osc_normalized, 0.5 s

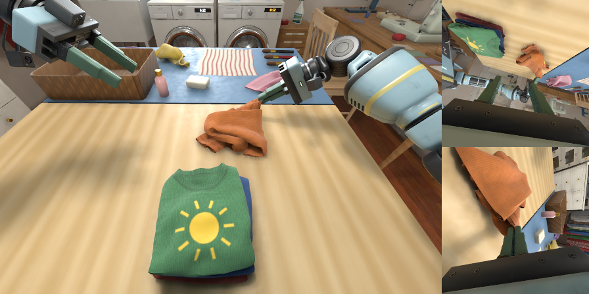R 696 -117 875, 7 80 -59, 7 59 80, 3. L 547 186 1023, -8 -76 -64, 100 -2 -9, 59. Base. Camera 232 1 1172, 67 1 -75, 2 -100 0

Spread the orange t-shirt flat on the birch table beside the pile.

[-0.027, -0.032, 0.297, -0.070, 0.063, -0.044, 0.99, 0.000, 0.000, 0.000, 0.000, 0.000, 0.000, -0.08, 0.000, 0.000, 0.000]
